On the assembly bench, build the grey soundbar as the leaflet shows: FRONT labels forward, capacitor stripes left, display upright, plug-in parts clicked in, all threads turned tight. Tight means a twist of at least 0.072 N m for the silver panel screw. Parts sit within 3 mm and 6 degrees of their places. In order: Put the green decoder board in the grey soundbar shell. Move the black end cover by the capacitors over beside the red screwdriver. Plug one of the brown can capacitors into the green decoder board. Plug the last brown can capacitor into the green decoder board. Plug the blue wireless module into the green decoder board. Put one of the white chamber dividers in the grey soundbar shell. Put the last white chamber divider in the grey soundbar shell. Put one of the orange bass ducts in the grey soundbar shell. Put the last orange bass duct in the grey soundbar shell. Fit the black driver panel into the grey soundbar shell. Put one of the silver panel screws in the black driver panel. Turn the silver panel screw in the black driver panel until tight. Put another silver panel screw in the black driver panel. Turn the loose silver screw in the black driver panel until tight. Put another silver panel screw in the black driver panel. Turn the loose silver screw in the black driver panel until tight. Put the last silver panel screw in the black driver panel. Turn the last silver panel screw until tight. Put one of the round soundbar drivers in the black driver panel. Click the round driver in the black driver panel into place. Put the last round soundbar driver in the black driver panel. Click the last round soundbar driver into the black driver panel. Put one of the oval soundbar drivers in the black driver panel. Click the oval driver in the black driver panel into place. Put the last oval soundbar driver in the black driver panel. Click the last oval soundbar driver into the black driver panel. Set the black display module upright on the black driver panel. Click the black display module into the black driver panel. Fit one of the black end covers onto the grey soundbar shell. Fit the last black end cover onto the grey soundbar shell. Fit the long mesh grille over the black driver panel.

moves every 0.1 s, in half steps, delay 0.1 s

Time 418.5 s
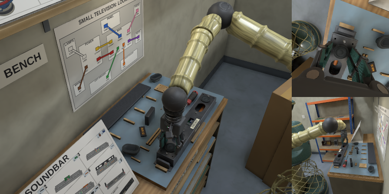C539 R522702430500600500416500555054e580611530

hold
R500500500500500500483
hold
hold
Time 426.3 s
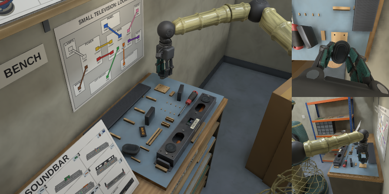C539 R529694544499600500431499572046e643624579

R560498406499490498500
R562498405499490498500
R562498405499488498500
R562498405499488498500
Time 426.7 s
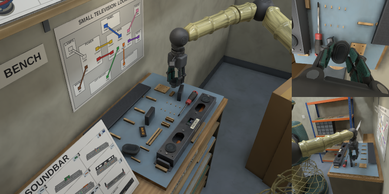C539 R542693524499600500425499566046e647623580

R560498406497488499500e505500502
R560498406497488499500e500500500
R560498406499488498500e491494496
R559498407499488498500
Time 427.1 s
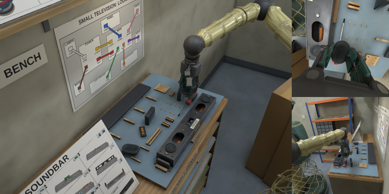C539 R554693506499600500420499560046e647622580

R549498419499490498500
R540500435499492498500
R525506459
R512512480
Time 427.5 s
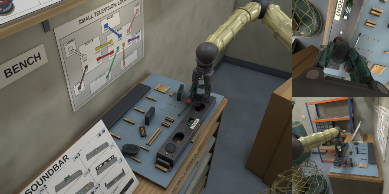C539 R562694492500600500417500555046e644620579

R503510494
R501506497
hold
R501500497500498500500
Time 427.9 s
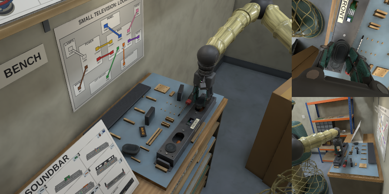C539 R563695492500600500417500556046e643620579

R502498499
hold
hold
hold
R499514498500502500500
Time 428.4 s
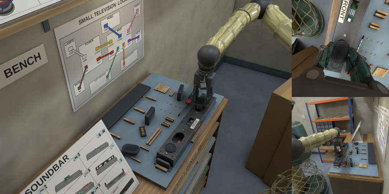C539 R563695492500600500416500555046e644620579

R500528500
R500532500
R500524500
R501518497
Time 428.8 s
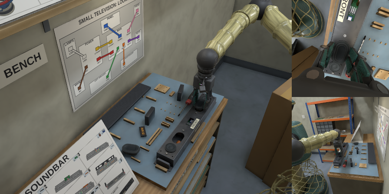C539 R563701492500600500417500555046e643622579

R501512497
hold
R500502500
hold
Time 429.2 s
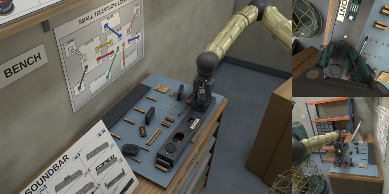C539 R563703491500600500417500555046e642622579

hold
R500498500
R500498500500500500510
R500498500500500500507
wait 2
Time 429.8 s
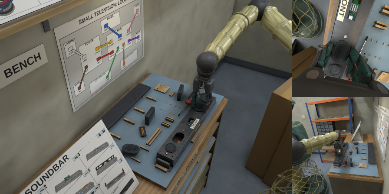C539 R563703492500600499417500555054e642622579

hold
R501490497
R501482497
R500486500
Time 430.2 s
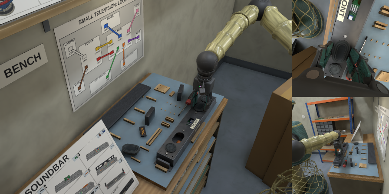C539 R563701491500600499417500555054e643622579

R500494500500500500479
hold
R499502498
R501506497
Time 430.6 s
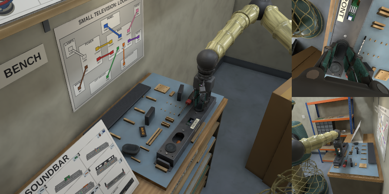C539 R563700492500600499417500555033e643621579

R502508499
R500510500
R500514500e496514502
R500520500e496514502
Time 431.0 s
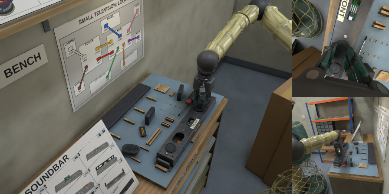C539 R563701492500600500417500555033e643622579

R500524500
R500524500
hold
hold
R500510500
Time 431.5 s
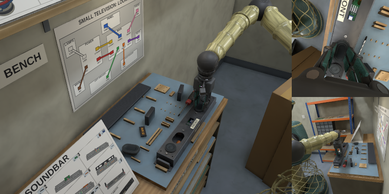C539 R563702491499600500417500555033e642623579

R500496500499502498522
R500494500
R500494500500500500500
hold
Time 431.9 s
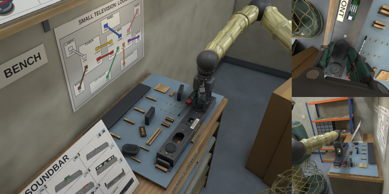C539 R563701492500600500417500556055e643622579

R499500498
R499506498
R499510498
R500508500
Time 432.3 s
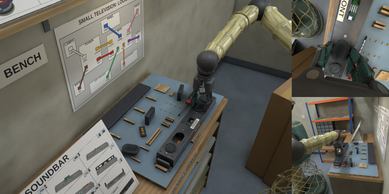C539 R563702492500600500417500556055e642622579

R502504499
hold
hold
R499500498500500500483
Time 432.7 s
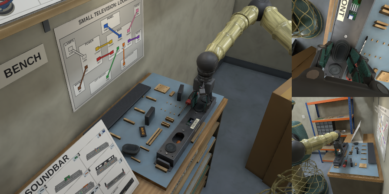C539 R563703492500600500417500556055e642623579

hold
hold
hold
hold
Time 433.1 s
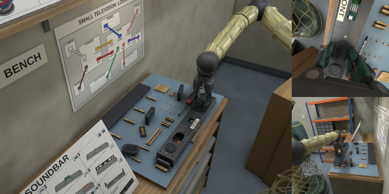C539 R563703492500600500417500556046e642623579

R500496500
R500492500
hold
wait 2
R499500498
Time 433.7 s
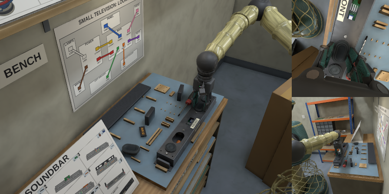C539 R563702492500600500417500556046e642622579

R499502498498500501510
R501502497500500500507
R502500499
hold
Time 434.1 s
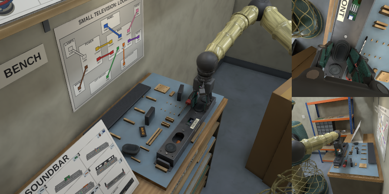C539 R563703492500600500417500556054e642622579

R499496498
R495480496500502500500
R484466488500506500500
R462470473500516500503
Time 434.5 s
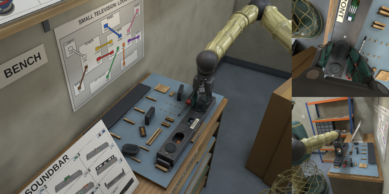C539 R561699491500600500418500557054e641621578

R440486457500524500504
R423498446500530500500e411478457
R416502441500534500500e404480449
R414502438500536500500e403480443
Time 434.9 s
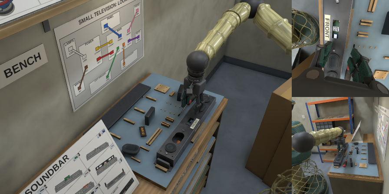C539 R546697480501600500432501573058e623615569

R413502436501536502504e408482439
R414502438501536502500
R413504440499536503500
R413506440499536503500
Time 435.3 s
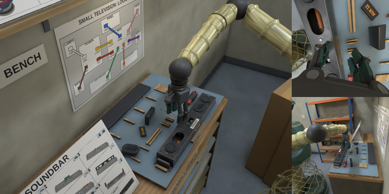C539 R525698466500600500457501590062e604611555

R412506439501536502503
R414508438501534502500
R415508439499534503500
R413510440499536503500e434510429
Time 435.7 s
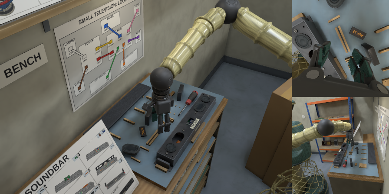C539 R507700453500600500482500598065e588610539

R413510440499536503504e435514426
R415512439501536502500
R419508444501534502500
R431508453499528503500
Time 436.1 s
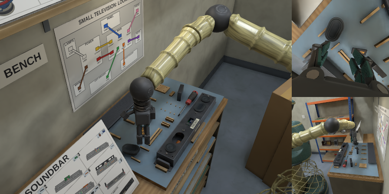C539 R491702442501600500505500600069e574613522

R446506463499522503500
R463504474499514503500
R478502485499508503500
R490502494
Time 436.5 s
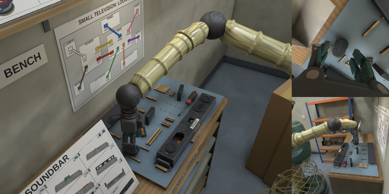C539 R482703435500600499517501598069e569615513

R496500497500502500500
hold
hold
hold
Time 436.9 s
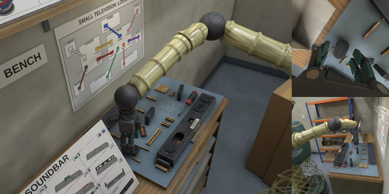C539 R482703435500600500518500598069e568615513

hold
hold
R501512502501504502492
R502526504500508500489
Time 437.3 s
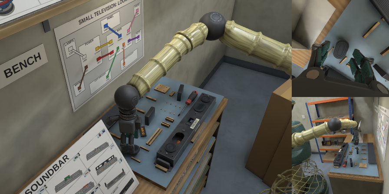C539 R482705435500600500520500598058e568615513

R502530504500508500500
R501526502
R502518499
R502514499
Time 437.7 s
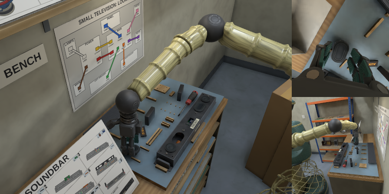C539 R482710436500600500522500597058e568618513

hold
hold
R500498500500500500480
hold
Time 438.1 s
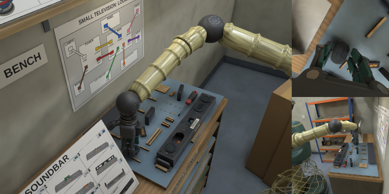C539 R482710436500600500522500597057e568618513

hold
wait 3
R502498499
R502496499
R500494500
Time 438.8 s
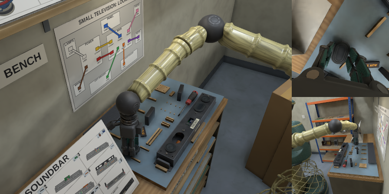C539 R482710436500600500522500597046e568618513

R500490500
R504476498500498500500
R511460499500494500500
R530456504500480500500
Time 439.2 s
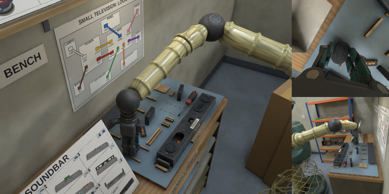C539 R483705436500600500520500598046e569615514

R552462508500464500500
R576470514500448500500
R590474515499436498500
R597474516499432498500
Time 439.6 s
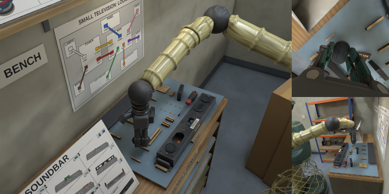C539 R500698439499600499478500598046e577611525

R598474517501430497500e544496560
R597474516501432497500
R593476516501434497500
R583480514501442497500
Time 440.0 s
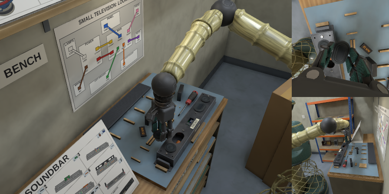C539 R518693442499600500438500579046e587609537

R572484511499450498500
R554496507499460498500
R537510505501472497500
R520520503501486497500
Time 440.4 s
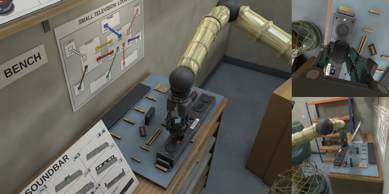C539 R530692444500600500418500557046e592609544

R507520501
R500512500
hold
hold
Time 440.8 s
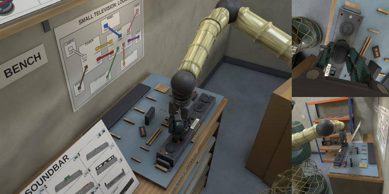C539 R531695444500600500417501555046e592610544

hold
hold
R499516498
R498530496
R498532496
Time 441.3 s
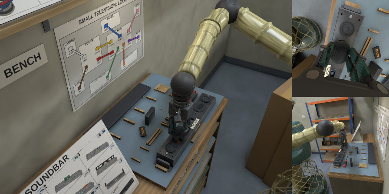C539 R531698444500600500417501555046e591612543

R499524498
R500518500
R500514500
hold
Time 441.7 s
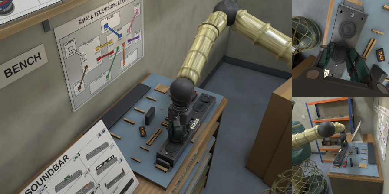C539 R531703444501600500417501555046e590614543

hold
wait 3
R500500500500500500510
R500500500500500500507
hold
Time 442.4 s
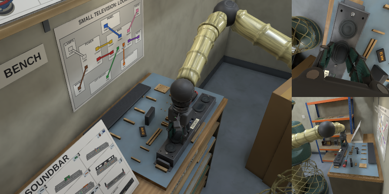C539 R531703444500600500417500556054e590614543

hold
R501498497
R501490497
R500482500e505498504
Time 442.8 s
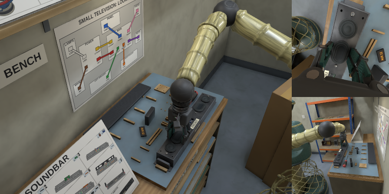C539 R531703443500600500417500555053e590613543

R500484500
R500494500500500500479
hold
hold
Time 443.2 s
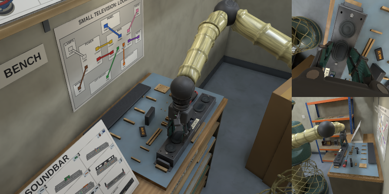C539 R531700444500600500417500555042e591613544

R502504499
R500508500
R500512500
R499514498
